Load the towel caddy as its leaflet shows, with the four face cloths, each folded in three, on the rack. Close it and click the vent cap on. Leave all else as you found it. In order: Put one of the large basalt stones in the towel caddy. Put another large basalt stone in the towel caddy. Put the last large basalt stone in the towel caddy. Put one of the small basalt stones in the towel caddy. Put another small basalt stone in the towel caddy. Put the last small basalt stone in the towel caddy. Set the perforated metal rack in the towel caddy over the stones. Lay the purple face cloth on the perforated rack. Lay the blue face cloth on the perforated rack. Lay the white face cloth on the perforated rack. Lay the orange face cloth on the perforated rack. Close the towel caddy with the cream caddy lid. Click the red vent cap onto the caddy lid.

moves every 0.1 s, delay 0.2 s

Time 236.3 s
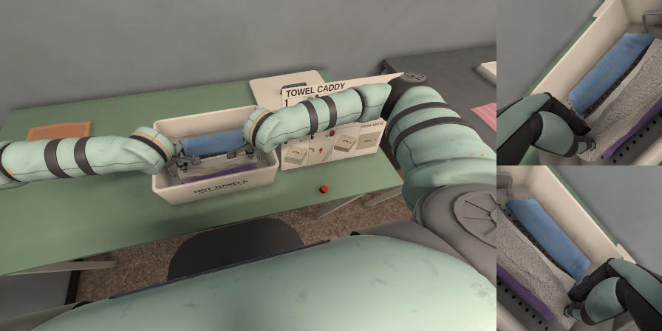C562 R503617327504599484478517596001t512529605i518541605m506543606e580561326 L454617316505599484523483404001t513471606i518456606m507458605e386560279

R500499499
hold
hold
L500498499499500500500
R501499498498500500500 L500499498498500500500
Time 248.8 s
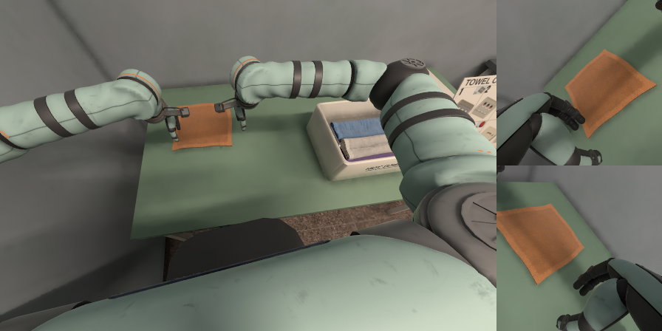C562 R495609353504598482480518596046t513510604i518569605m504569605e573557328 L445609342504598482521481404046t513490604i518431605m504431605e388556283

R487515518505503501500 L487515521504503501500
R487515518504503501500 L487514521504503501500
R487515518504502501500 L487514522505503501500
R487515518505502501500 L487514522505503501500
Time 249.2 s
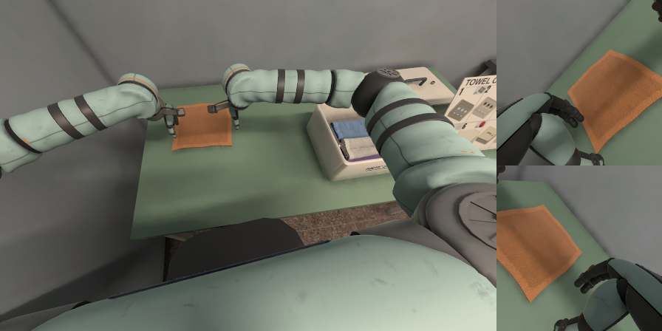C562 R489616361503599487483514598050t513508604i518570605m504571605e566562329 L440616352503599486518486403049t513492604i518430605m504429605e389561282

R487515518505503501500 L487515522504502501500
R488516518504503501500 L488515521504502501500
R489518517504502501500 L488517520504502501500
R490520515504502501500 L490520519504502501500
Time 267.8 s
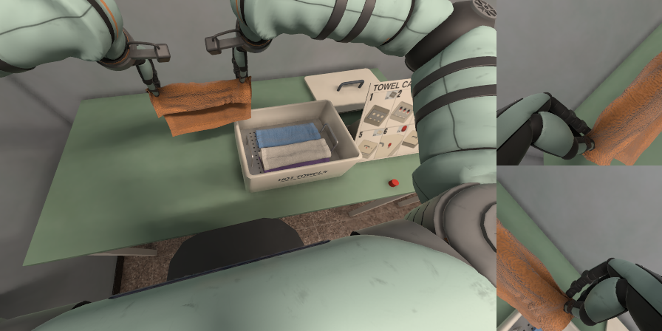C562 R497568352500600499478501597001t515531604i522546605m502545604e577535328 L448568340499600500523500403001t512471605i518457606m502457605e388532282

B497437495
B497440496
B497444496
B498449496
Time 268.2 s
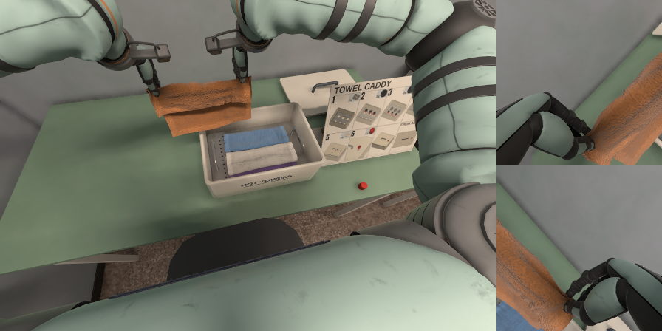C562 R497568352500600499478501597001t514531604i522546605m502545604e576535328 L448568340499600500523500403001t512471605i518457606m502457605e387532282

B498455496
B498461497
B498468498
B499475498
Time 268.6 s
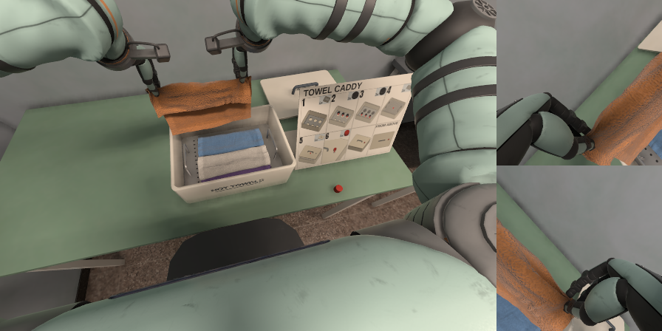C562 R497568352500600499478501597001t514531604i522546605m502545604e575535328 L448568340499600500523500403001t513471605i518457606m502457605e386532282

B499482499
B500490500
hold
hold
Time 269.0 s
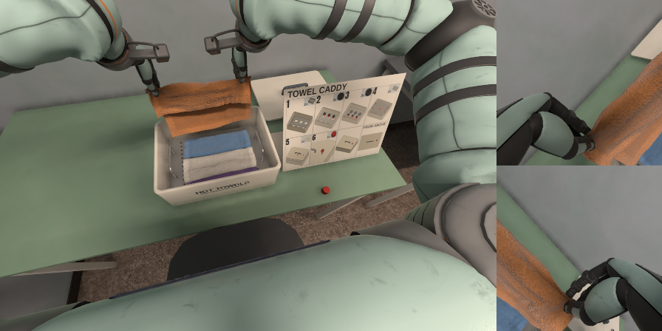C562 R497568352500600499478501597001t514531604i522546605m502545604e575535328 L448568340499600500523500403001t513471605i518457606m502457605e386532282

hold
hold
hold
hold
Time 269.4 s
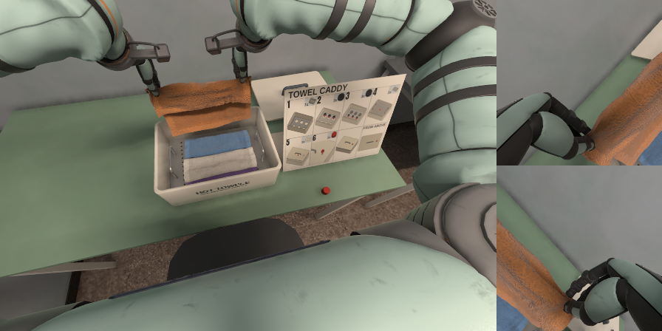C562 R498568352500600499478501597001t514531604i522546605m502545604e578535328 L449568340500600500523500403001t513471605i518457606m502457605e388532283

hold
hold
hold
hold
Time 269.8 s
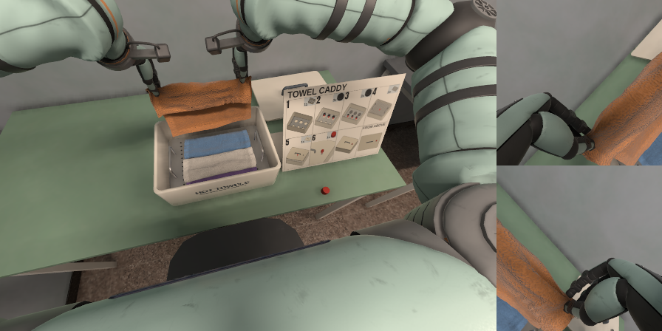C562 R497568352500600499478501597001t514531604i522546605m502545604e577535328 L448568340499600500523500403001t513471605i518457606m502457605e388532283

hold
hold
hold
R501500499 L500500499
R500502498 L500502499
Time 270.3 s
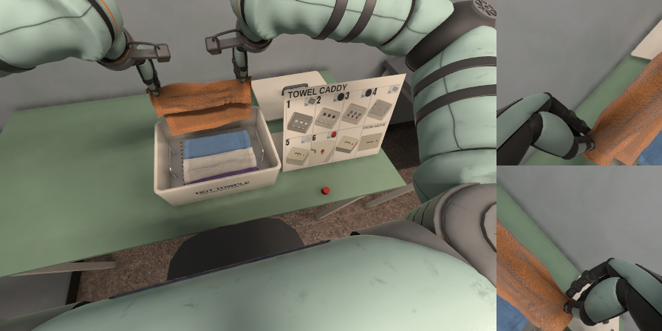C562 R497568352500600499478501597001t514531604i522546605m502545604e577535328 L448568340500600500523500403001t513471605i518457606m502457605e388532283

R500505497 L500505498
R501507497 L501507497500501500500
R501509497500501500500 L501510497
R501511496 L500511498500501500500
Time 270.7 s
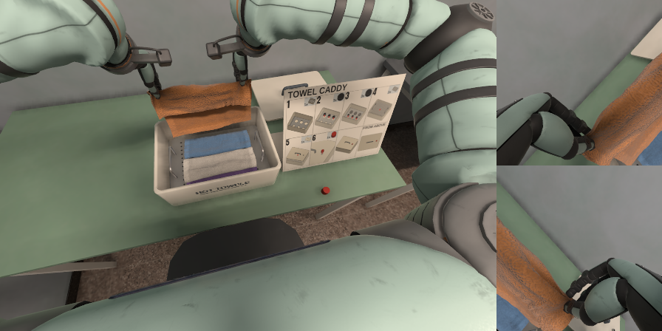C562 R498570351500600499478501597001t514531604i522546605m502545604e577536328 L449570340500600500523500403001t513471605i518457606m502457605e387533283

R501513496 L500511498
R501513497501501500500 L500512498
R501512497 L500512498500501500500
R501512496 L500512498
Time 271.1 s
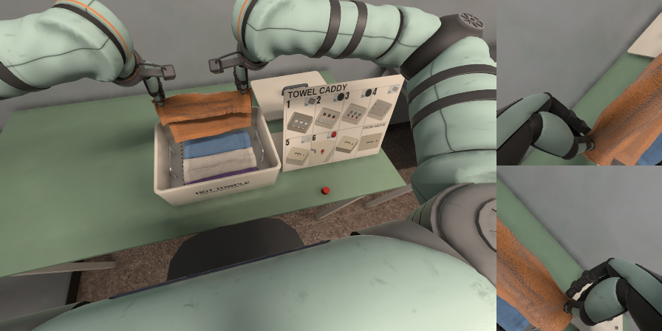C562 R498576350500600500479500598001t514531604i522546605m502545604e577540328 L448576339500600500522500402001t513471605i518457606m502457605e387537283

R501512496 L500512497500501500500
R501512496500501500500 L501512497
R501511497 L500512498501501500500
R501511497 L500512498
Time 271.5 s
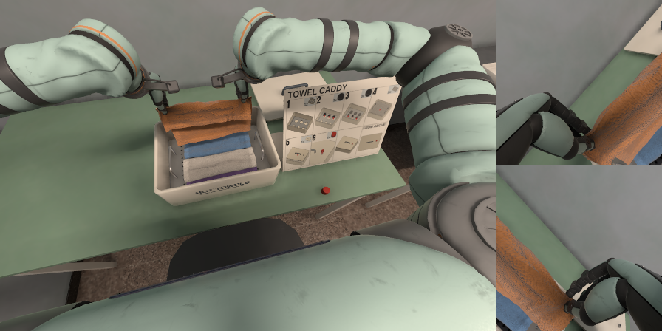C562 R498583349500600500480500598001t514531604i522546605m502545604e578543328 L448582339500600500521500402001t513471605i518457606m502457605e386541282

R501512497 L500512498
R501513498 L500511498
R501512498 L500511499
R501512498 L501512499500501500500
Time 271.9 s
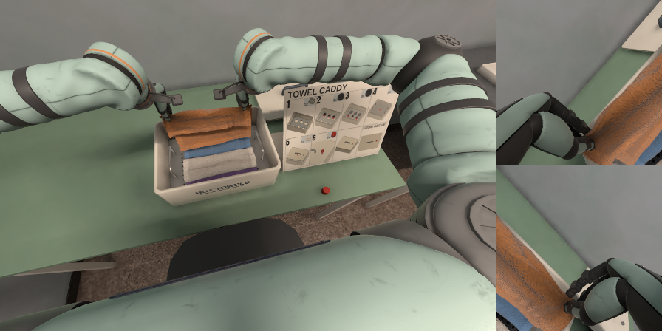C562 R498589349500600500480500598001t514531604i522546605m502545604e578547328 L448588339500600500520500402001t513471605i518457606m502457605e386545282

R500512499 L500512499
R500512499 L500512499500500500500
R500512500 L500512499
R500512501501500500500 L500511501501500500500
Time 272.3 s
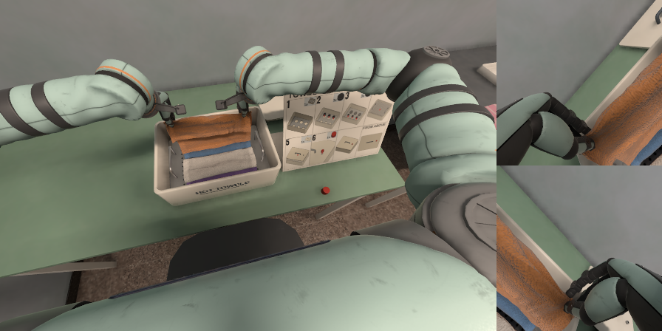C562 R498595348500600500480500598001t514531604i522546605m502545604e578551328 L448594339500600500519500402001t513471605i518457606m502457605e386549281

R500511503502500501500 L500511502502500500500
R499510506503500501500 L499511503
R499509507503500500500 L498509505502499501500
R498508507503499501500 L498509507503499501500
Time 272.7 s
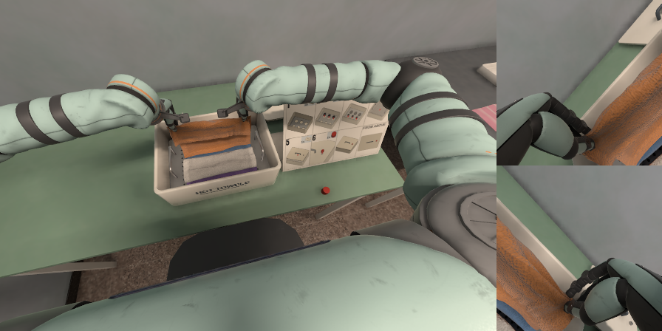C562 R498600351500600502480498598001t514531604i522546605m502545604e578556327 L448600340500600502519502402001t513471605i518457606m502457605e386553281

R498509507503499501500 L498509507504500501500
R499509508503500501500m502492496 L499508507504500501500
R499508508503500501500 L498509507503499501500
R498508507503499500500 L498509506503499500500
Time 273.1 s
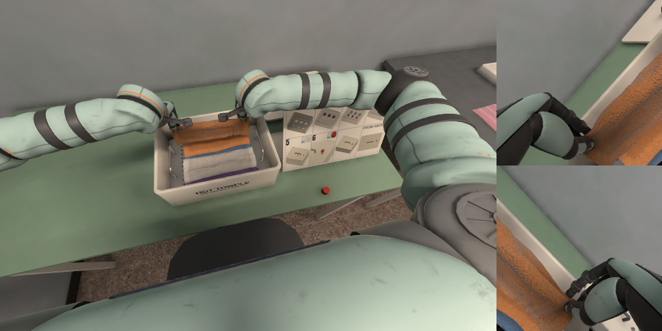C562 R497605355499600507480493598001t514532604i522546605m503545604e578560327 L447605344498600506520507402001t513470605i518457606m502457605e387557281

R498508507504499501500 L498508506504499500500
R498509508504499501500 L498508507504500501500
R499509507503499501500 L499509507503500501500
R499508507503500501500 L499509507503499501500
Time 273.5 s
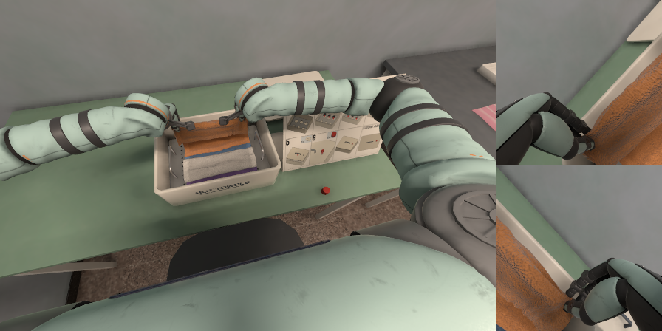C562 R496609359498599511479488597001t515532604i522546605m505545605e577563326 L446609348497599511521512403001t513470605i518456606m502457605e388561281

R498508508503500501500 L498509507504499501500
R498509508503499501500 L498508506
R499508506503499500500 L499507505503500500500
R499505505503500500500 L498506505503500500500i497521489
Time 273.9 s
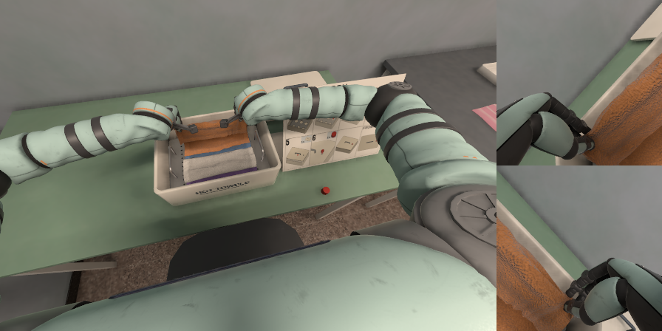C562 R495614363496599515478484596001t515532604i522546605m505545605e576566325 L445614351496599515522516404001t513470605i518456606m502457605e389565281

R499503504502500501500 L499504503502500500500
R500502502 L500501502
L500500501501500501500
R500499499501500500500
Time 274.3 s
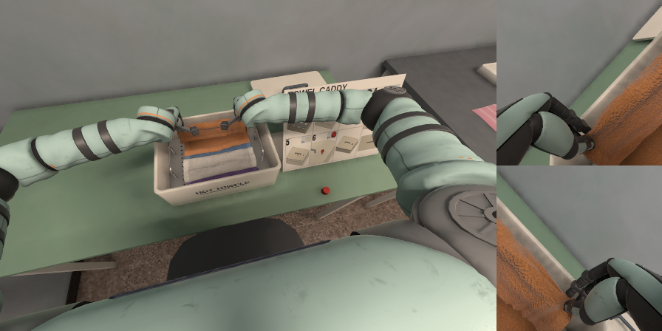C562 R494616365496598518478481596001t515532604i522546605m505545605e576568325 L445616353496598518522518404001t513470605i519456606m502457605e390567281

R500498499
hold
hold
hold
R500499499501500501500 L501499499502500500500
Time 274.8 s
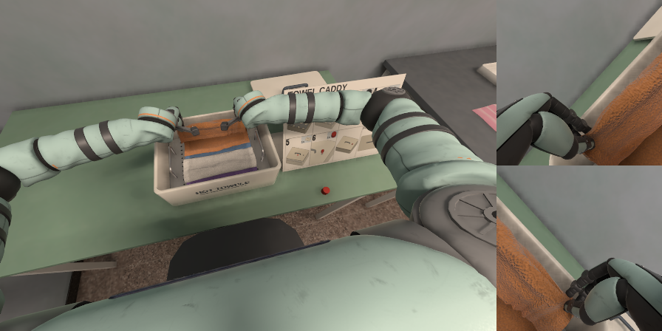C562 R494616365496598519478481596001t515532604i522546605m505545605e575568325 L445617354495598519522519404001t513470605i519456606m502457605e390567281

R500500500503500501500 L500500500503500500500
R500502502506499501500 L500501502506500501500
R500503504508499502500 L500503504509499502500
R501506504510500503500 L500506503511499503500
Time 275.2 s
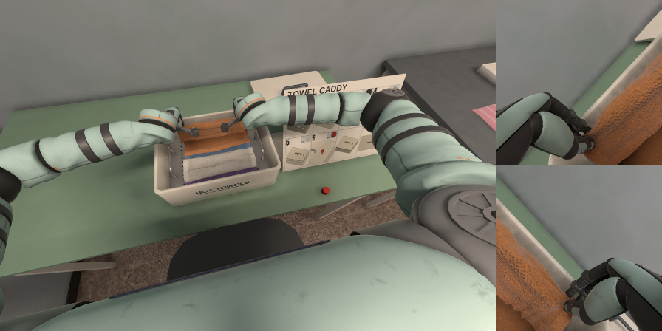C562 R494617366495597523478476595001t515532604i522546605m505545605e576570324 L445617354495597524522524405001t513470605i519456606m502457605e390569280

R501508501511500503500 L500507501511500503500
R501506496508500502500 L502506496508500501500
R502504491504500501500i494483492 L503504491504500500500
R503503489 L503503489
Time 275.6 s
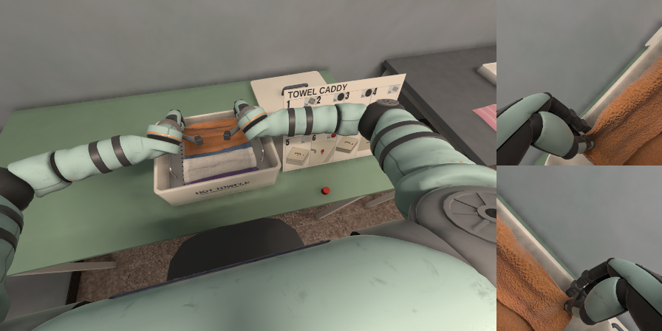C562 R494620367491593536479463590001t515532604i522547605m505546605e577575322 L445620355492593537522538410001t513470605i519456606m502457605e391574278

R503502489500500500500 L502503489499500500500
R503502489499500500500 L502502489
R503503490498500499500 L503503489498500500500
R503503490498500499500 L503503490498500500500e500500500
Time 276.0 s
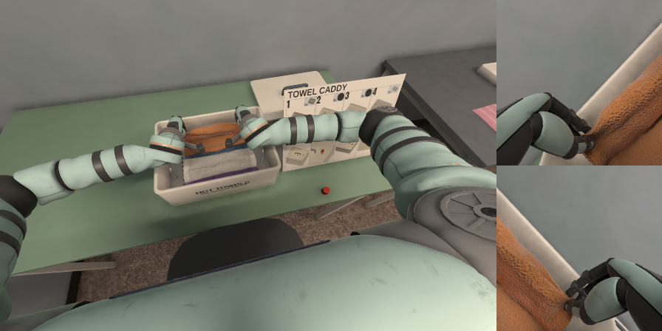C562 R495622363491593537479462590001t515532604i522547606m505546605e578577320 L446622351492592537522538410001t513470605i519456606m502457605e390577276

R503503489498500500500 L503503490498500500500
R503504490498500500500 L502504490498500499500
R502505491498500499500 L502505491498500499500
R502505491497500499500e500500500 L502505491498500500500
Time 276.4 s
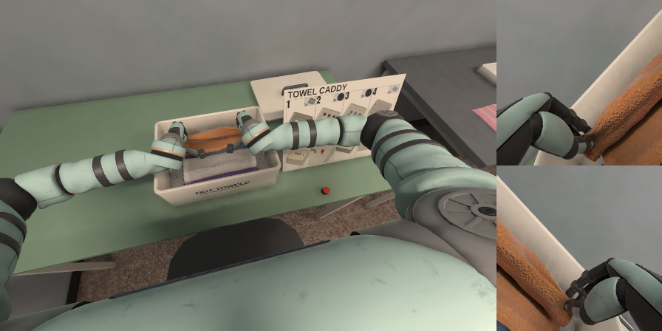C562 R496624358491594534479465591001t515532604i522547606m505546605e579579319 L447625347493594534522535409001t513470605i519456606m502457605e390578275

R502506491 L503505491497500500500
R502506492498500499500 L503506492497500499500
R502506492497500499500 L502507493498500499500
R502506494497500500500 L501506494498500499500
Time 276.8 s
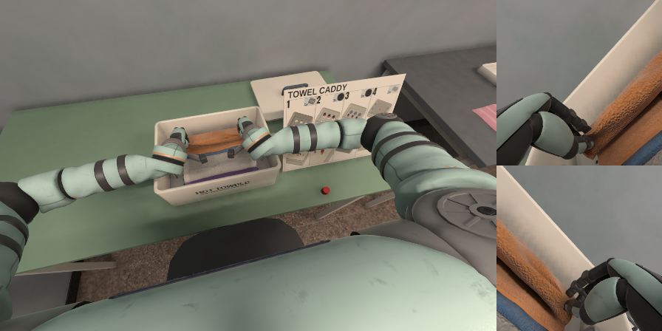C562 R497628355493595530478469592001t515532604i522547605m505546605e580580318 L448628343493595530522531408001t513470605i519456606m502457605e390579274

R501506495498500500500 L501505495498500500500
R501504496498500499500 L501504496498500500500
R501501498 L500502498
R500499499 L500500499
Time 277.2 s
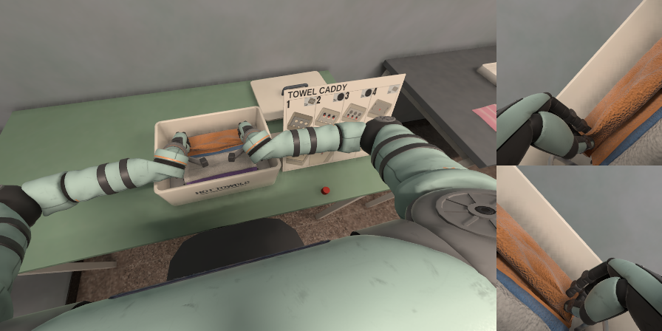C562 R498631353494596527478473594001t515532604i522547605m505545605e580582317 L448631341494596527522528407001t513470605i519456606m502457605e390581274

R500499499
hold
hold
R500500499 L500500498
R500501499 L500501498
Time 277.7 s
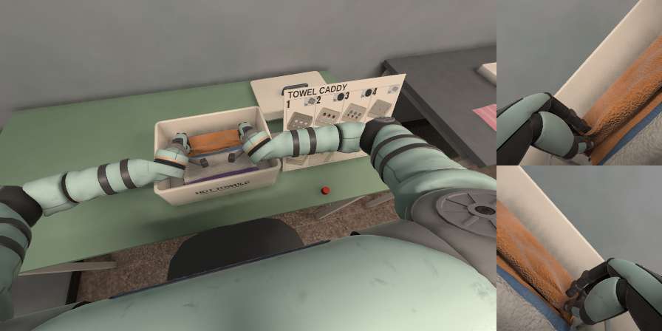C562 R498631353494596526478473594001t515532604i522547605m505545605e580582317 L448631341494596527522528407001t513470605i519456606m502457605e390581273

hold
L500499499
hold
hold
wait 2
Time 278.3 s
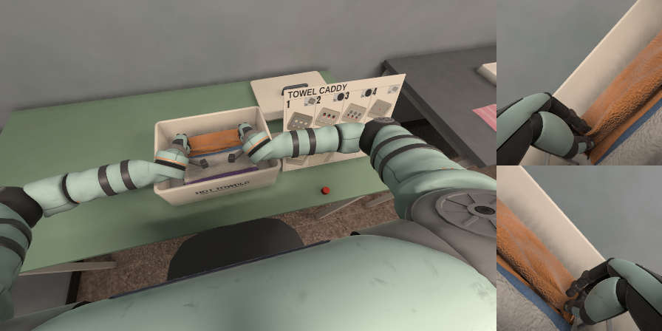C562 R498632353494596526478473594001t515532604i522547605m505545605e580582317 L448632341494596527522528407001t513470605i519456606m502457605e390581273

R500499499
hold
R500499499
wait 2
Rt501522490i495485493m499493496 Lt503474488i497518491m502507496
Rt499508496i496494497m499501499 Lt501488495i498505497m502498499
Rt498493500i497507499m499511500 Lt500505499i499490500m501488500
Rt498487501i496513500m500513500 Lt500511500i499485500m501488500
Rt499486501i497514500m500513501 Lt500514500i500484499m500486500
Rm500507501 Lt500510500i500490499m500492500
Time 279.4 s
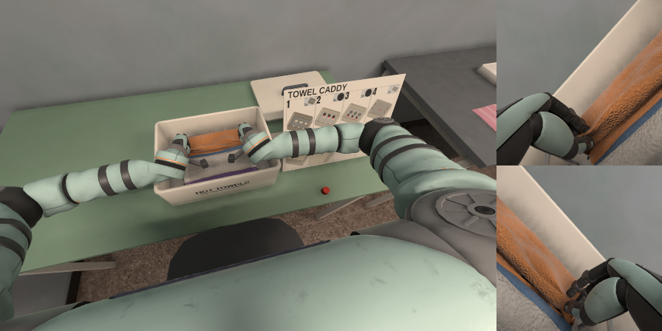C562 R498632353494596526478473594008t513530603i520549605m503551605e579582317 L448632341494596527522528407007t513471604i518451606m503450605e390581273

Rt500496500i499503500m500502500 Lt500504500i500497499m500496500
Rt500499500
Rt500501500
Lt500499500
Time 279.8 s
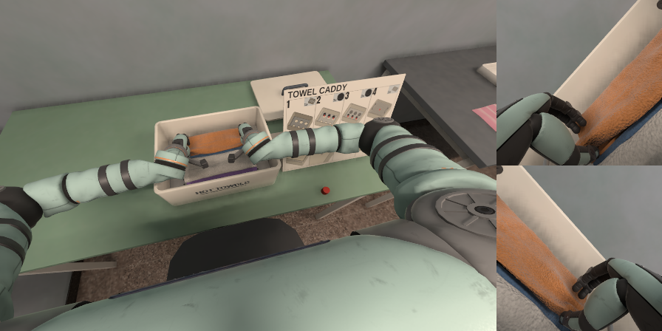C562 R498632353494596526478473594029t513519604i517560605m503560605e579582317 L448632341494596527522528407029t513481604i518440605m503440605e390581273

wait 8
R500497499 L500497499
R501494498 L501494498499501500500
R501489497499500500500e501493503 L501489497498501500500e498492504
R501485497e501491505 L501485497498500500500e497490504
R501481497498500500500 L501481497497500500500
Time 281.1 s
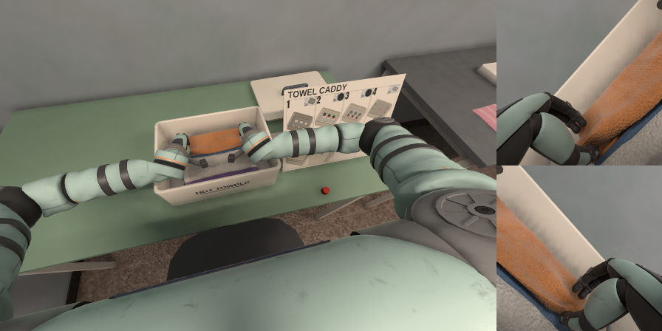C562 R498631352494596526478473594028t513519604i517560605m503560605e580581318 L448630340494596526521527406029t513481604i518440605m503440605e390580274

R502479496496500499500 L501479496496500499500
R501479496495500499500 L501479496496500499500
R501479496495500499500 L501479497495500499500
R501478497495500498500 L501479497494500499500
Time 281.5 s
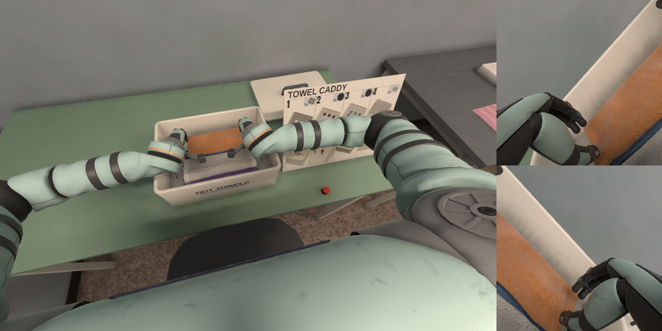C562 R498623351494597522478478595028t513519604i517560605m503560605e581577320 L448623339495598521522522405028t513481604i518440605m503440605e388575275

R501478497494500498500 L501478497494500499500e498484507
R501479497494500499500 L501478497494500499500e498483507
R501478497494500499500 L501479497494500499500e498484506
R501479496494500498500 L501479497495500498500
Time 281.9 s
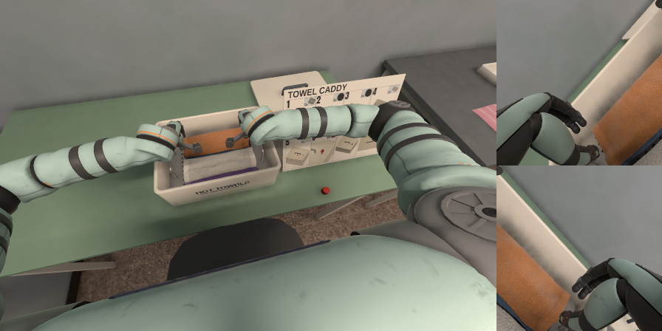C562 R499614349496599513477486596028t513519604i517560605m503560605e581571322 L449614338497599513522513403028t513481604i518440605m503440605e387569278

R500479497495500498500 L501479497495500498500
R500481497495500499500 L500480497495500499500
R501483497495500499500 L501483497495500499500
R501488498 L501488498
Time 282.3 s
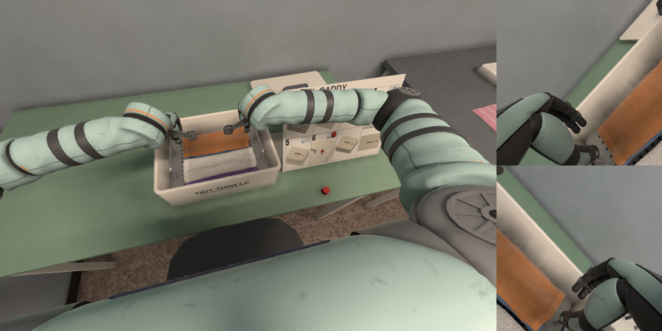C562 R499605348499600505477495597028t513519604i517560605m503560605e580565325 L449605337499600504522505403028t513481604i518440605m503440605e387562280

R501492499499500500500 L500492499498500500500
R500495499499500500500
hold
hold
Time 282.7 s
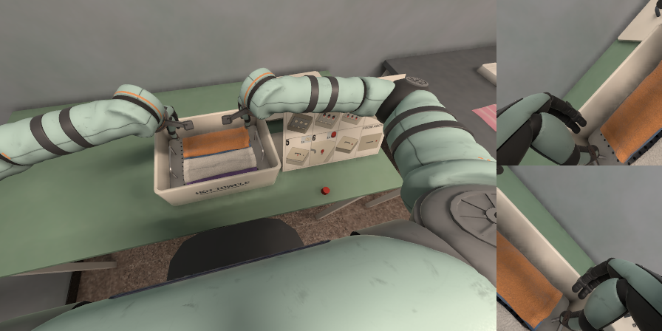C562 R499601348499600501477499597028t513519604i517560605m503560605e580562325 L449601336500600500522500402028t513481604i518440605m503440605e387559281

hold
L501498498 B499499502
B497495509
B494489518
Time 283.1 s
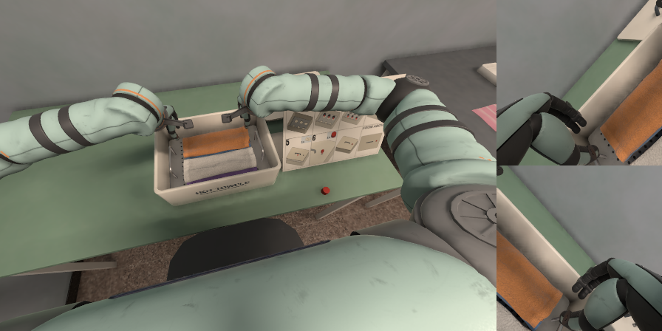C562 R499601348499600500477500597028t513519604i517560605m503560605e580562325 L449601336500600500522500402028t513481604i518440605m503440605e387559280

B491484528
B487479537
B484473545
B483469553
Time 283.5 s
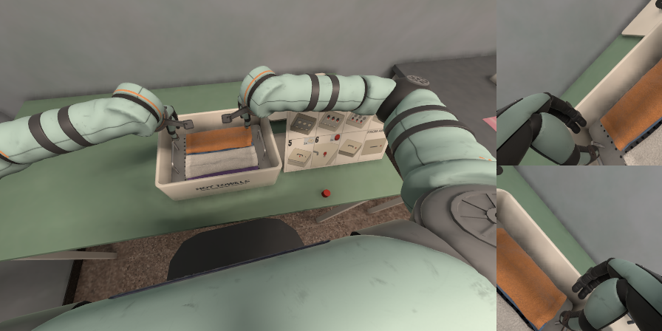C562 R499601347500600500477500597028t513519604i517560605m503560605e581562325 L450601336500600500522500402028t513481604i518440605m503440605e388559280

B481465560
L501499501 B479461566
B478458570
B477456574
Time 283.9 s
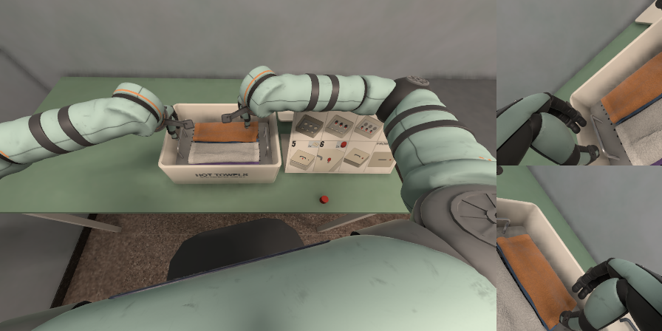C562 R499601348500600500477500597028t513519604i517560605m503560605e581562325 L450601336500600500522500402028t513481604i518440605m503440605e387559281

B475455577
B475454578
B475453579
B476454578
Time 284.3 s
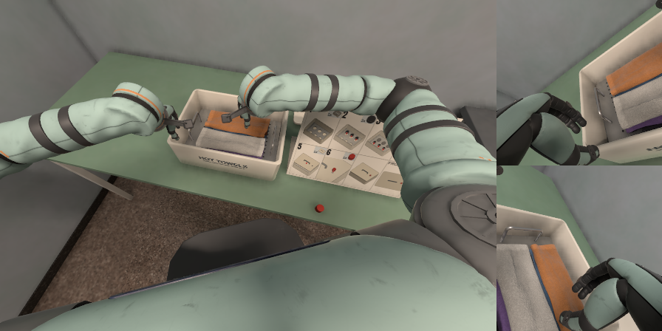C562 R499601348500600500477500597028t513519604i517560605m503560605e580562326 L449601336500600500522500402028t513481604i518440605m503440605e387559281

B476455575
B477457572
B479460568
B480463563
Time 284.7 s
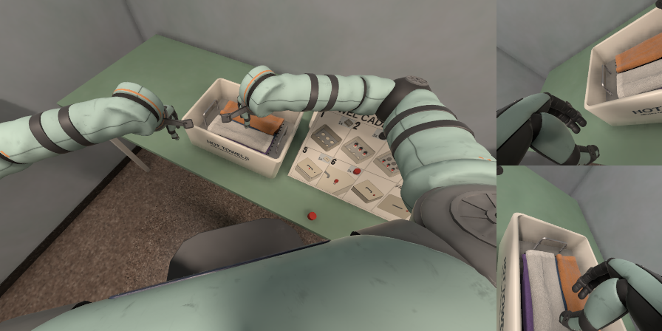C562 R499601348499600500477500597028t513519604i517560605m503560605e579562326 L449601336500600500522500402028t513481604i518440605m503440605e386559281

B482467556
B484472548
B487477540
B489481532
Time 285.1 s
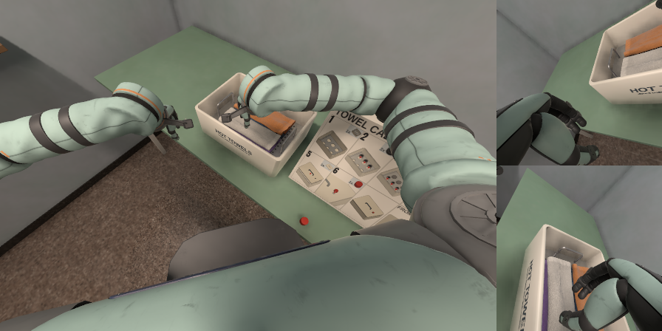C562 R499601348499600500477500597028t513519604i517560605m503560605e579562326 L449601336500600500522500402028t513481604i518440605m503440605e386560281

B492487523
B496493513
hold
hold
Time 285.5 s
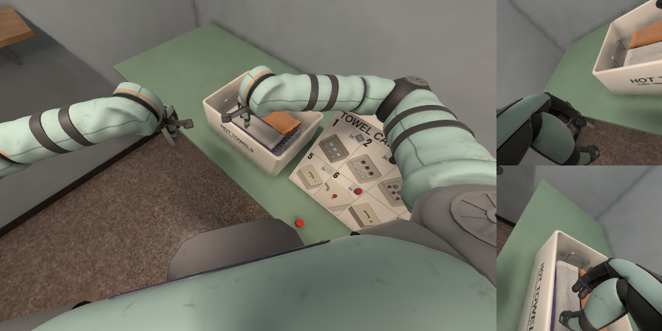C562 R499601348499600500477500597028t513519604i517560605m503560605e579562326 L449601336500600500522500402028t513481604i518440605m503440605e386560281

hold
hold
hold
R502498498
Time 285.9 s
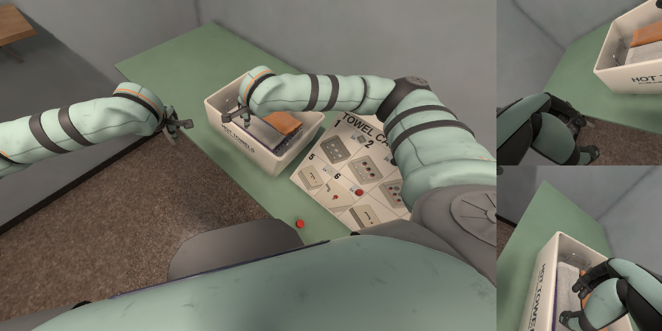C562 R499601347499600500477500597028t513519604i517560605m503560605e580562325 L449601336500600500522500402028t513481604i518440605m503440605e387559280

hold
hold
R502496501500501500500t500498500i500501500m500502500
R506493502500502500500t500493500i500507500m500507500
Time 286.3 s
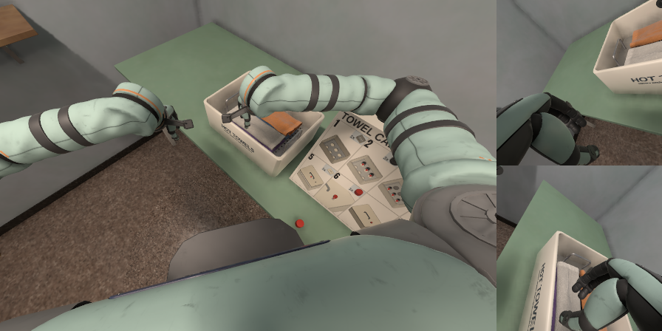C562 R499601348499600500477500597028t513519604i517560605m503560605e580562325 L449601336500600500522500402028t513481604i518440605m503440605e387559281

R513487504500503500500t500489500i500510500m500511500
R519482507500504500500
R523478509500506500500
R525476511500507500500
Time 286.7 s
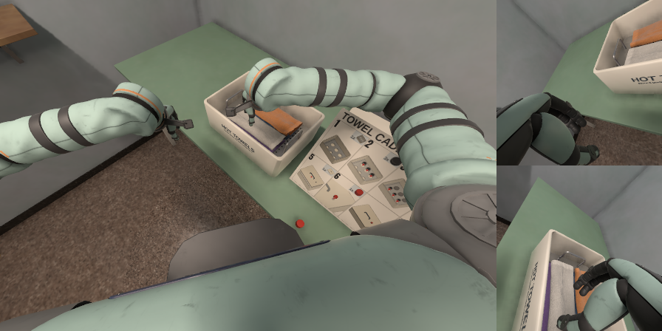C562 R505596350499600500481500598046t513510604i517569605m503569605e584558325 L449601336500600500522500402028t513481604i518440605m503440605e387559281

R526475512500507499500
R526475512500507499500
R526476511500507500500
R527477510500507500500
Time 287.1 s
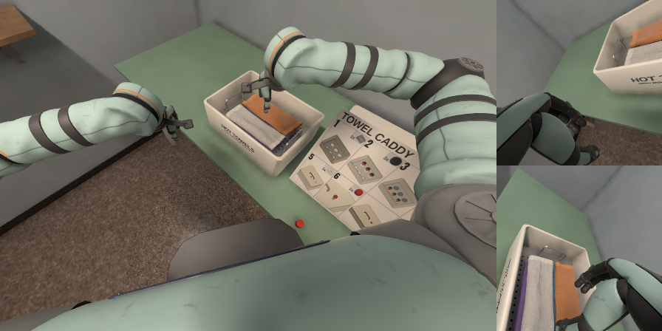C562 R516586356500600500492500600050t513508604i517570605m503571605e592549322 L449601336500600500522500402028t513481604i518440605m503440605e387559281

R529478510500507500500
R531480509500507499500
R533483508500507499500
R534486507500507500500
